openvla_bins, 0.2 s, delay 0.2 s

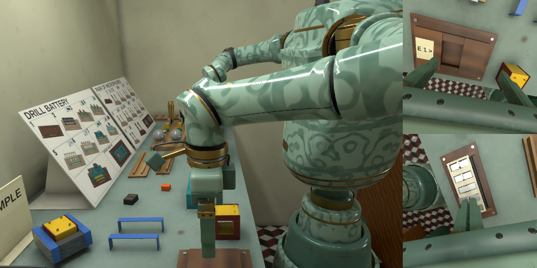R 49 1 1004, 2 100 1, -99 2 17, 2. L 13 160 500, 4 96 29, 4 -29 96, 110. Base. Camera 1198, -3 -96 -29

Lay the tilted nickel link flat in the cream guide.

128 131 129 145 120 126 1 128 128 128 128 128 128 255 128 128 128
